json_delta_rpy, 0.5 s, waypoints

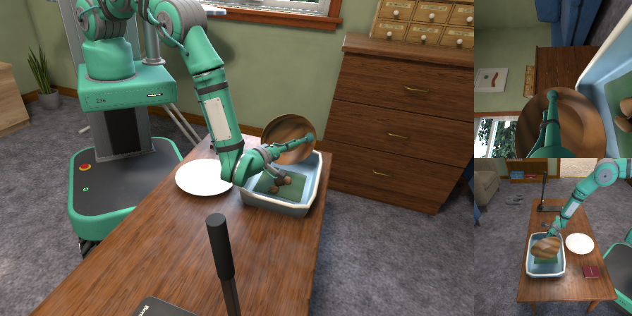R 496 546 584, -24 97 1, 12 4 -99, 0. Camera 1123 -33 1022, -75 38 -55, 42 91 5

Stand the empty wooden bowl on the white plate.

{"arm": {"position": {"x": -1.8, "y": 0.0, "z": 3.3}, "rotation": {"roll": -2.6, "pitch": -6.6, "yaw": 0.9}}}
